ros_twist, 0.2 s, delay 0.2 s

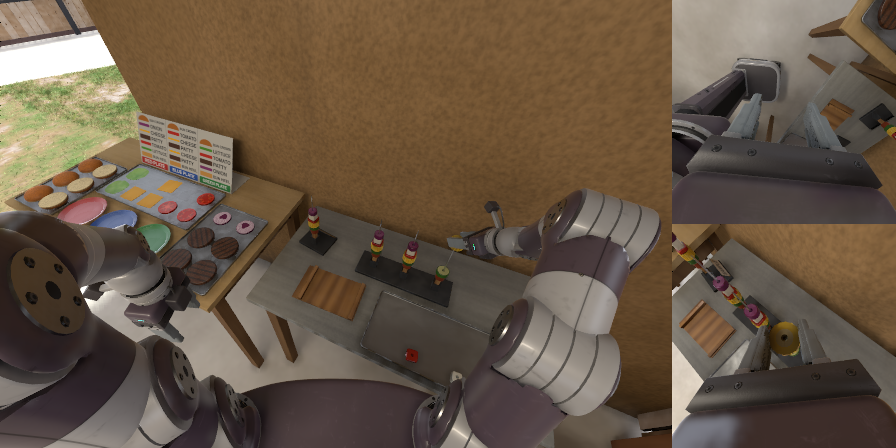R 534 -360 292, 63 29 -72, 43 -90 1, 40. L 244 310 382, 0 0 -100, 100 -9 0, 60. Base. Camera 21 0 908, 68 1 -73, 1 -100 0

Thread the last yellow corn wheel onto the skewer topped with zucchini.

right_twist: {linear: {x: 0.004, y: -0.001, z: -0.227}, angular: {x: 0.00, y: 0.00, z: 0.00}}
right_gripper: {position: 0.037}
left_twist: {linear: {x: 0.002, y: -0.001, z: 0.000}, angular: {x: 0.00, y: 0.00, z: 0.00}}
left_gripper: {position: 0.060}
cmd_vel: {linear: {x: 0.000, y: 0.000}, angular: {z: 0.00}}
